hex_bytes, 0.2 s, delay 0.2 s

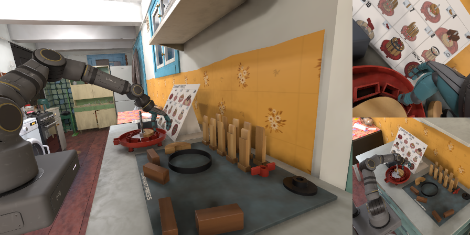R -92 216 810, 0 100 1, 95 0 31, 50, tips 13 8 104, 18 70 105, 3 70 106. Base. Camera 282, -2 20 98, 100 8 0

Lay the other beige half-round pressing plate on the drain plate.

7B28277337FE7FD87F5F5800800800800800800800800800800800800
